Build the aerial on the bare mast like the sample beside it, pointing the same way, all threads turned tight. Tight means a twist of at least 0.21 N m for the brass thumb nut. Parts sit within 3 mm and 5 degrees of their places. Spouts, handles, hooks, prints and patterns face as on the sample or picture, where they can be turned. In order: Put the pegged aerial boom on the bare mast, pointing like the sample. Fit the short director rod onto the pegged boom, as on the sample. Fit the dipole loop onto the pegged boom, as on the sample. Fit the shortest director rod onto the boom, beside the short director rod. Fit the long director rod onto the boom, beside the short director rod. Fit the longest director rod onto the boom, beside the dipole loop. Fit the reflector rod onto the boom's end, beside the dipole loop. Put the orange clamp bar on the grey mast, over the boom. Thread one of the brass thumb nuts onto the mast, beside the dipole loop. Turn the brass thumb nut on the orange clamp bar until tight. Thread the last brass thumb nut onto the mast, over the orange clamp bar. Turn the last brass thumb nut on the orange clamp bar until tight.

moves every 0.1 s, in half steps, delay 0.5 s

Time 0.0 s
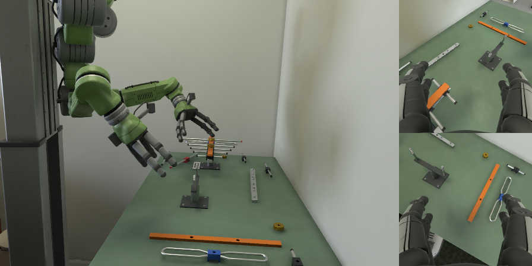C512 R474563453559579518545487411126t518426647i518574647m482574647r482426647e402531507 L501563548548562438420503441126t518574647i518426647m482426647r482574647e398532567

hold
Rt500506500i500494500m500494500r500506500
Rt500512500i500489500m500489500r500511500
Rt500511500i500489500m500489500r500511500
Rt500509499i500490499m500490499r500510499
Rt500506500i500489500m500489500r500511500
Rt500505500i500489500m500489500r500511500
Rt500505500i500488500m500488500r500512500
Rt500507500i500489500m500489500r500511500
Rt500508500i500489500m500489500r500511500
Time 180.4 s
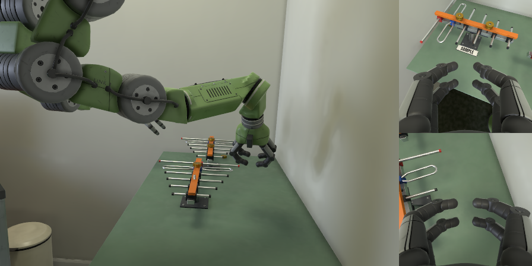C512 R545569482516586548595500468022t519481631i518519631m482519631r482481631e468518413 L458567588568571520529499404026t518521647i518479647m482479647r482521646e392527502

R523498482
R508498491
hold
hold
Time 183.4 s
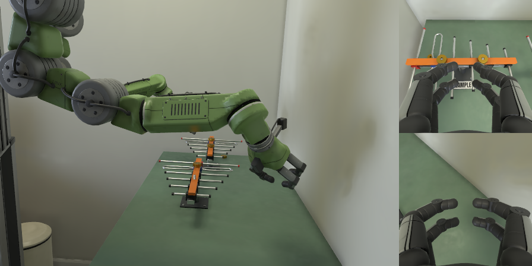C512 R553567439551571548568500427022t519481631i518519631m482519631r482481631e447520424 L502567597570571491487500401026t518521647i518479647m482479647r482521646e405527544

B515564422
B514561425
B513558429
B513555432
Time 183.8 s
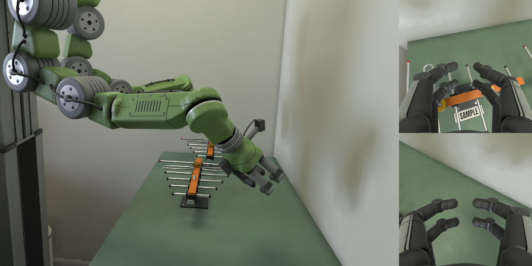C512 R539567429561571534548500412022t519481631i518519631m482519631r482481631e433520439 L528567594566571474464500407026t518521647i518479647m482479647r482521646e420527565

B512552436
B510547443
B509542449
B508537456
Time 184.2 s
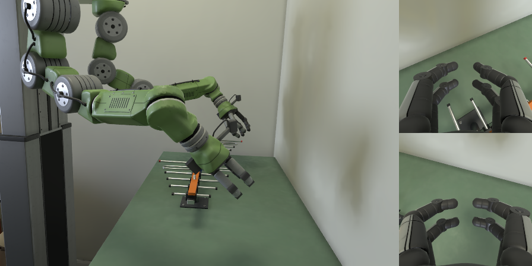C512 R524566422567572519527500404022t519481631i518519631m482519631r482481631e423520456 L551567586558571460443499418026t518521647i518479647m482479647r482521646e440527583

B506531462
B504524470
B503518478
B502512486
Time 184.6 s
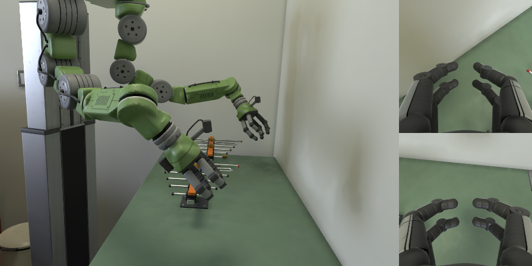C512 R511567419570572506509500400022t519481631i518519631m482519631r482481631e418520472 L568567575549571450429499429026t518521647i518479647m482479647r482521646e459527593

hold
hold
hold
hold
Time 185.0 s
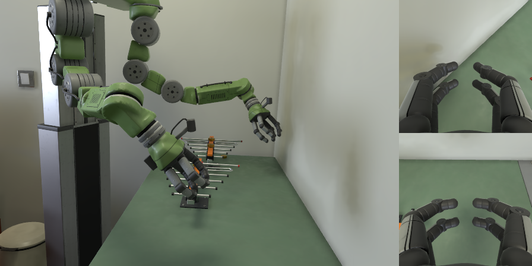C512 R504567419570572499498500400022t519481631i518519631m482519631r482481631e416520482 L577567568544571445422499437026t518521647i518479647m482479647r482521646e471527597

hold
hold
Re502490498 L494500513t500502500i500498500m500498500r500502500e496488501
L484500524502498502500t500508500i500492500m500492500r500507500e487488504
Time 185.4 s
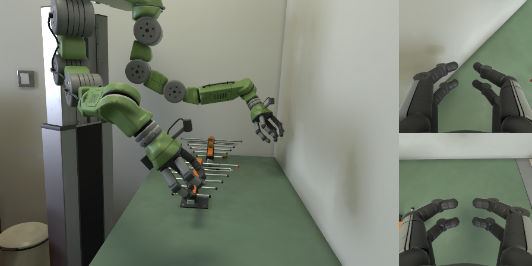C512 R502567419570572497496500400022t519481631i518519631m482519631r482481631e416520485 L578567566543571444421500439026t518521647i518479647m482479647r482521646e473527598

L474502536507490505500t500510500i500491500m500490500r500509500e477496502
L466504547511484510500i500493500
L466502547514478513500
L470504544517474517500m500499500
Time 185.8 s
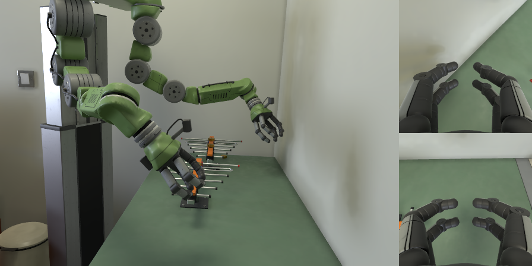C512 R502567418570572498496500400022t519481631i518519631m482519631r482481631e416520485 L577567566543571444421500439026t518521647i518479647m482479647r482521646e473527598

L473506542517474519500
L475506540517474519500
L475506540517474519500
L473504542515472521500
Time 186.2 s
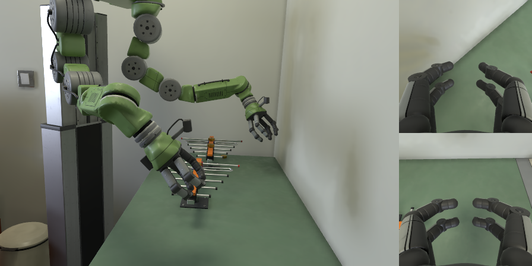C512 R502567418570572498496500400022t519481631i518519631m482519631r482481631e416519485 L572568575544576452427499432045t518531647i518470647m482470647r482530646e469526599

L473506542512472522500
L473506540512474522500
L473506540512474522500
L473508542510474524500
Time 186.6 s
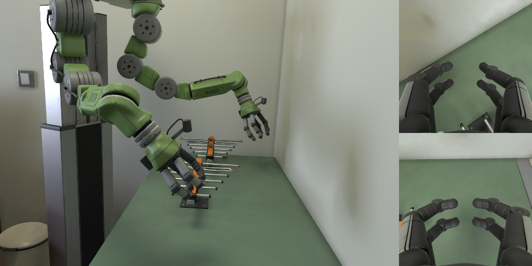C512 R502567418570572498496500400022t519481631i518519631m482519631r482481631e416519484 L566569584540587471441500419046t518531647i518469647m482469647r482531646e465524598

L475508542508474524500
L475508542508474524500
L474506544506474523500
L472508548504474523500
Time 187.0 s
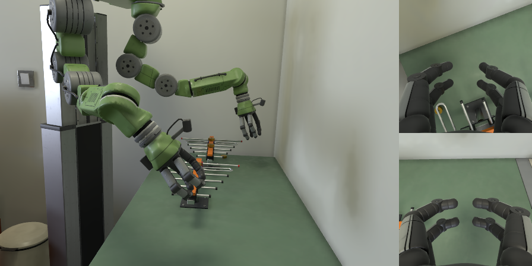C512 R502567418570572498496500400022t519481631i518519631m482519631r482481631e416519485 L560571593530594486459500409046t518531647i518469647m482469647r482531646e465521598

L463512561505476521500
L455514574503482517500
L445514584500490510500
L443514586
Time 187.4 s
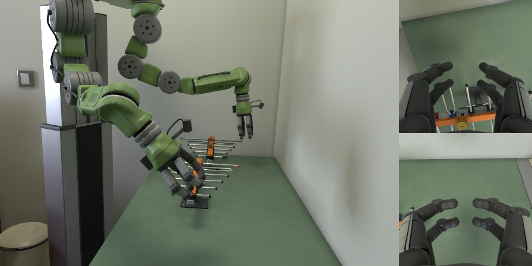C512 R502567418570572498496500400022t519481631i518519631m482519631r482481631e416519484 L554573603514599497478500402046t518531647i518469647m482469647r482531646e468518598

L446512580
L453508571
L467504551e487510508
L481500531e493508505
